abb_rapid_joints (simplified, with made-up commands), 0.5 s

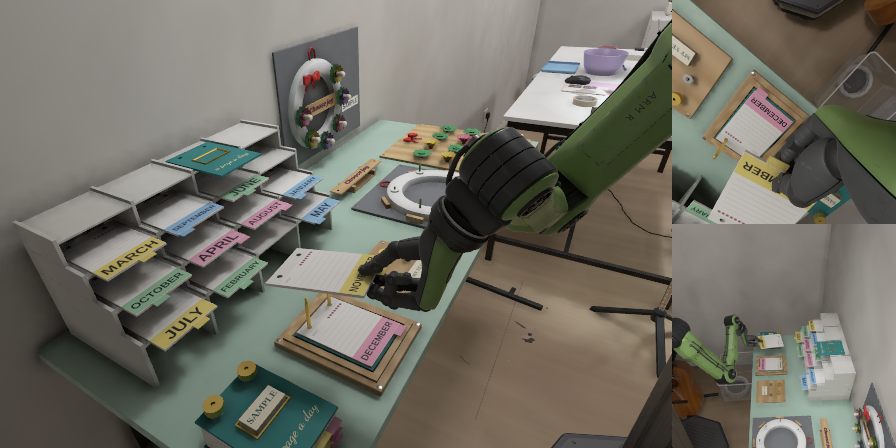R joints 7 27 122 -112 -113, 435 -398 166, 41 -84 -37, -9 36 -93, 0, tips 15 40 123, 24 52 125, 6 52 125, -10 42 56. Torso joints 756. Base. Camera 727 -76 518, -51 -68 -53, -78 63 -5
MoveAbsJ [7.0,27.1,121.9,-112.1,-112.5], v10, fine, tool0;
g_MoveTo 0.0;
Set_thumb [15.2,40.2,122.9];
Set_index [23.8,51.9,125.5];
Set_middle [6.2,52.1,124.5];
Set_ring [-10.4,42.3,56.1];
Set_torso [755.8];
Set_base [0.0,0.0,0.0];

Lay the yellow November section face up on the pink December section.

MoveAbsJ [4.0,27.8,120.3,-112.0,-105.5], v80, fine, tool0;
Set_thumb [25.2,90.4,82.1];
Set_index [14.5,21.1,105.4];
Set_middle [3.3,24.5,103.7];
Set_ring [-10.3,42.3,56.0];
